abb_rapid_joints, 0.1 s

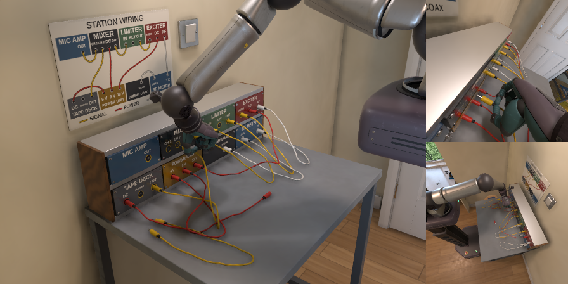R joints 2 78 39 76 91 -75 -14, 615 88 122, 24 0 -97, 1 -100 0, 0, tips 18 37 107, 20 51 108, 7 45 62, -10 43 56, -22 42 50. Torso joints 849. Base. Camera -76 785 594, 61 -68 -41, -76 -65 -3
MoveAbsJ [1.8,77.7,39.3,76.2,90.6,-75.5,-14.3], vmax, fine, tool0;
g_MoveTo 0.0;
Set_thumb [17.9,37.1,107.1];
Set_index [20.1,50.8,108.4];
Set_middle [6.5,45.0,62.1];
Set_ring [-9.8,43.4,55.7];
Set_little [-22.2,42.2,50.5];
Set_torso [849.4];
Set_base [0.0,0.0,0.0];

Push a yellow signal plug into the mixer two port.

MoveAbsJ [1.8,77.8,39.3,75.7,90.6,-75.5,-14.7], vmax, fine, tool0;
Set_thumb [18.6,49.0,100.1];
Set_index [21.0,39.8,100.6];
Set_middle [6.5,45.1,62.4];
Set_ring [-9.9,43.5,55.6];
Set_little [-21.9,41.8,50.9];
Set_base [-0.1,0.0,0.0];
